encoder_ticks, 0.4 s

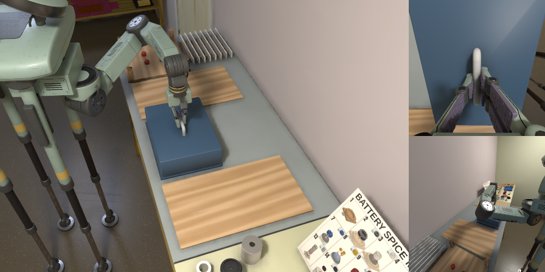R joints -60 106 69 128 65 96 5, 567 -46 129, 1 0 -100, -97 -23 -1, 11. Torso joints 611. Base. Camera 609 -1097 1082, 3 71 -70, 100 -5 -1
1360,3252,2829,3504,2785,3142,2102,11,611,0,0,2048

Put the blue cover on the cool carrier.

1359,3244,2845,3513,2801,3132,2100,0,611,0,0,2048
